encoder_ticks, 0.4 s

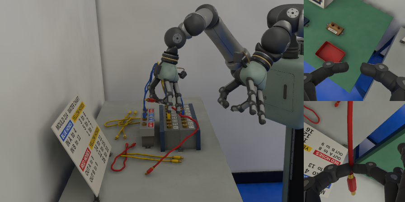R joints 143 3 -128 74 -64 41 54, 646 -51 335, 34 -1 -94, -24 97 -9, 0, tips 0 -14 129, 23 78 145, 0 3 131, -23 77 145. L joints 150 50 -117 105 -73 5 -127, 624 300 402, 70 0 -71, 0 -100 0, 17, tips 0 18 129, 23 -102 129, 0 -16 130, -23 -103 129. Torso joints 622. Base. Camera 1237 1028 726, -44 -85 -30, -88 48 -5
3670,2084,586,2893,1318,2512,2667,0,0,-14,129,23,78,145,0,3,131,-23,77,145,3751,2622,722,3241,1217,2108,604,17,0,18,129,23,-102,129,0,-16,130,-23,-103,129,622,0,0,2048

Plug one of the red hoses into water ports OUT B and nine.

3724,2055,567,2835,1294,2561,2361,1,0,5,116,23,78,146,0,-25,106,-23,77,145,3751,2622,722,3240,1217,2108,603,17,0,18,129,23,-102,130,0,-16,130,-23,-103,129,621,0,0,2048
